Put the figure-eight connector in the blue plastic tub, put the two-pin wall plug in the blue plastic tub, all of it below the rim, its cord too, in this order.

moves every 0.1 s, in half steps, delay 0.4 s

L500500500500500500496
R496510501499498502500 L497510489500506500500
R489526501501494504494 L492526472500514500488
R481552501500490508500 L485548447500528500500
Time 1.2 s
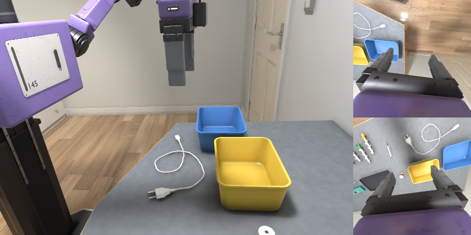C525 R500529357500600500521500598094e417464355 L507529470500600500520500598094e438473519

R475574501500486513496 L478568427500540500492
R468592501500482515500 L475584411500550500500e540522477
R466602502501480517495 L473592402500554500492e547526470
R462606501499478516500 L472596400500554500500e551530463
R461608503499478518496 L472596400498556499492
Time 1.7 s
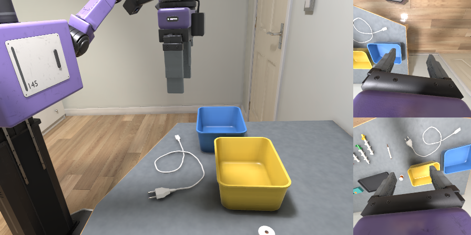C525 R498534357497600500517501599084e417464355 L505534465500600500530500595074e439474518

R461608503499478518500 L472596400498556499500
R461608503501478519496 L471596401498556499492
R464608502501478517500 L473602408498556499500
R464608502501478517500 L477610418498558499500e550554444
R470604501499480516500 L480618433498558499500e550568452
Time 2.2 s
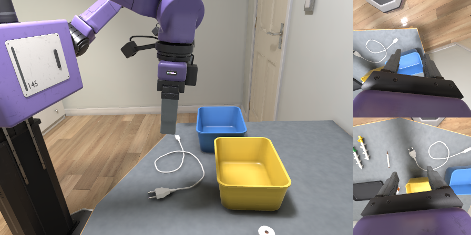C525 R491554357486599499503502600075e421468354 L500551447500600501561499579058e449479511

R477600501499480516500 L486624450498558499500e546574460
R485584500500484515500 L491612468498550499500e536568471
R492566500499486510500 L494592484498540499500
R494542498500492506500 L498560493498526499500
hold
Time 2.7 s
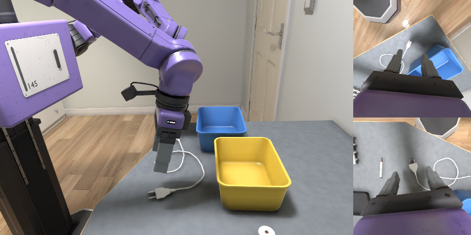C525 R483579358472596495486501599071e429477354 L494576427500600501590500544050e460488498

R498506501 L500510500
L500502500
R500500500
R500500500500500500496 L500500500500500500497
R500508500 L500508500
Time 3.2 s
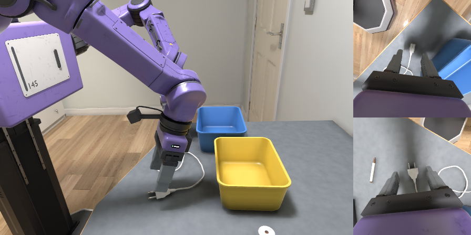C525 R482590358467594493478500598071e435486355 L493591424500600500598500522050e465499494

R500522500500500500496 L500522500500500500494
R500536500 L498536501
R500546500500500500497 L499546502
R498546499 L499546502
R498542501 L500544500e507524490
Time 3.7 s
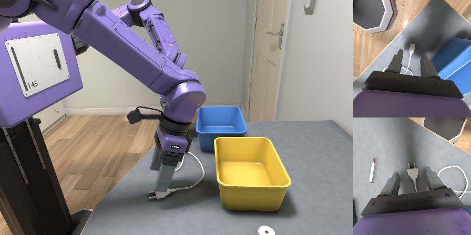C525 R482591358467594493478500598063e435486354 L493592424500600500598500522042e465499494

R498532501 L498530499e506520495
L498518499501502498497
hold
R500500500500500500460 L498500499500500500460
R500500500500498500460
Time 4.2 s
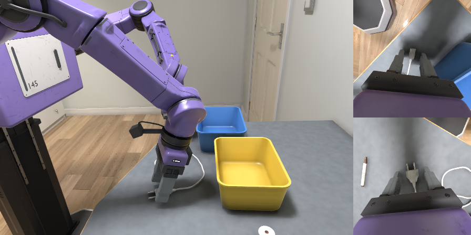C525 R481600358466594493478500598060e438492355 L493601424500600500598500522042e466503492

R500500500500500500460
R500500500500500500490
R500498500500500500490
R500498500500500500490
hold
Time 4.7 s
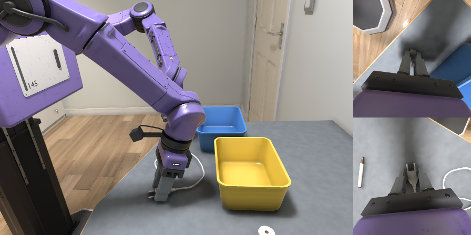C525 R481602358466594493478500598034e438493355 L493602424500600500598500522015e467504491

R500500500
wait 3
L500500500
hold
hold
R494476498 L494476498
R487446496 L489446497
R479406494 L479404494e482446519
R473376494 L475376494e474434523
R478356497 L480356496e469430526
R488350505500502500500 L498348501e468434524
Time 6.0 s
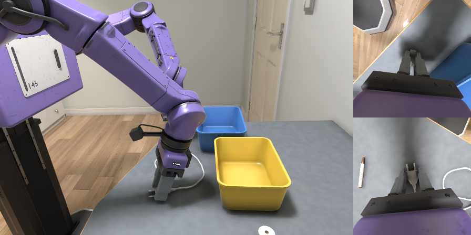C525 R481600358466594493478500598034e438493355 L493601424500600500598500522015e467504491

R496356528499510502500 L529356509e471446518
R502372555499518502500 L561370519e480464511
R506406590499528502500 L594406527502502501500e494488498
R513440617499536502500 L614440530e508510486
R519472637501542502500 L624472531500502500500
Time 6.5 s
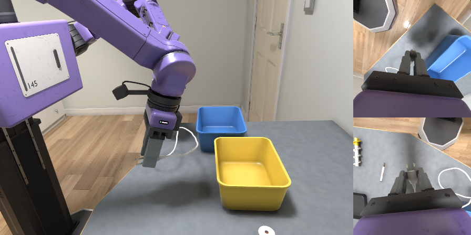C525 R477573357468594493479500598034e428475354 L490574423500600500598500522015e461491496

R527490646501544502500 L625490529
R536498651502544501500e532540547 L617498527
R542500651502544501500e540554533 L608502524501502498500
R549500649502542499500e549568523 L596502523
R552500639502540499500e551578524 L585502522
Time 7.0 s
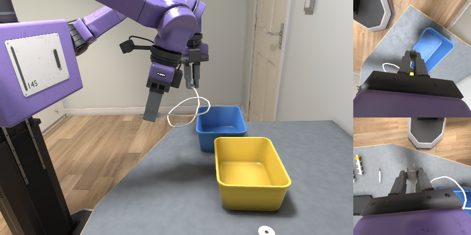C525 R479557378466594500502501600034e423469362 L510557429499600500598501521015e461489496

R549502615502534499500e545578524 L568502518
R538500587502526499500e533566521 L548502515
R525500549501516498500e521544513 L527500508
R510500522e509520505
R503500505e504506501
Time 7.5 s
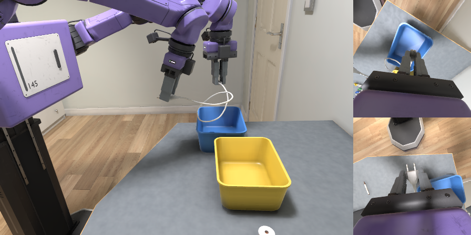C525 R488557406467594509529501596034e432481371 L530557433499600500598501520015e465497486

hold
hold
hold
hold
R498508499 L499522498
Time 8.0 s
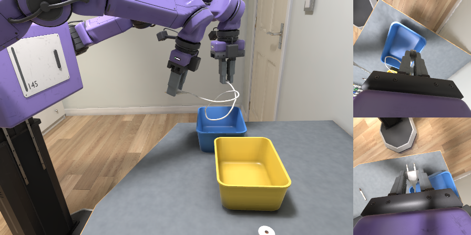C525 R493557418469594514540500592034e436490374 L536557435500600500598500520015e466500481

R498516499 L497546497
R499528498e508512488 L495580496
R499536498e510516486 L497600497
R499544498 L495614494
R497550497 L495616494
R497552497 L497612497
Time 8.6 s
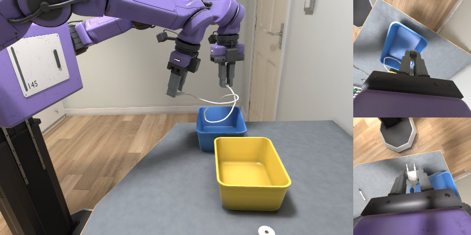C525 R493558418469594514540500592034e436490374 L536562435500600500598500520015e466501481

R497552497 L498604499e506552495
R497546497 L498588499e506550495
R497540497 L500572500
R499532498 L500558500
R498522499 L500546500
